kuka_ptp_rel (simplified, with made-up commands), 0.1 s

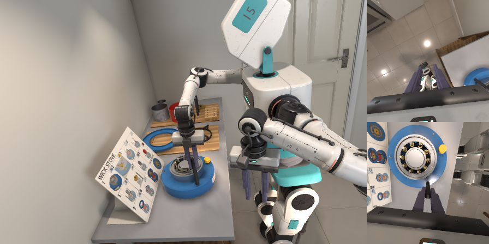R joints 104 -10 -102 72 -72 81 -3, 421 119 172, 0 0 -100, -99 15 0, 17. L joints 103 108 -73 135 108 -113 -83, 220 420 257, 0 0 -100, 92 -39 0, 37. Torso joints 400. Base. Camera 335 972 829, 10 -89 -45, -98 -2 -18

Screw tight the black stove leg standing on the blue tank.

R: PTP_REL {A1 0.64, A2 -0.13, A3 -0.83, A4 -0.02, A5 0.99, A6 -0.65, A7 11.99}
R: GRIP(8.0)
L: PTP_REL {A1 0.00, A2 -0.05, A3 0.01, A4 -0.01, A5 0.01, A6 -0.01, A7 0.04}
